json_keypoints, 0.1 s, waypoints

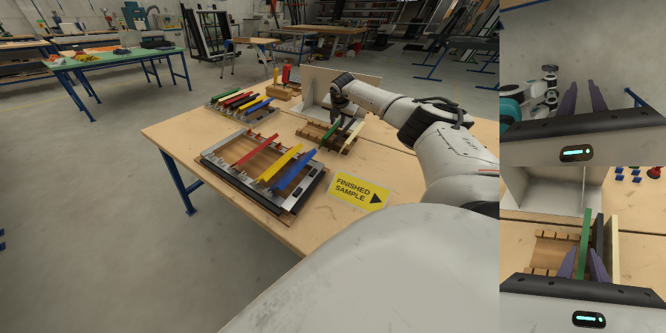R 495 -794 103, 16 -59 -79, -97 -22 -3, 31. L 391 350 167, 0 0 -100, 97 22 0, 29. Base. Head -34 43. Camera 139 -47 488, 60 -41 -68, -57 -82 0
{"right": {"points": [476.2, -723.0, 197.7, 520.2, -788.2, 103.5, 470.3, -799.6, 102.0]}, "left": {"points": [390.8, 350.0, 287.5, 414.5, 355.1, 167.4, 366.8, 344.2, 167.5]}, "base": [0.0, 0.0, 0.000], "head": [-0.601, 0.750]}

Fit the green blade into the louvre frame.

{"right": {"points": [476.6, -726.1, 179.9, 520.7, -790.8, 85.4, 470.9, -802.6, 84.1]}, "left": {"points": [390.5, 350.7, 287.7, 415.0, 355.3, 167.8, 367.3, 344.3, 167.6]}, "base": [-0.2, 0.0, 0.000], "head": [-0.599, 0.750]}
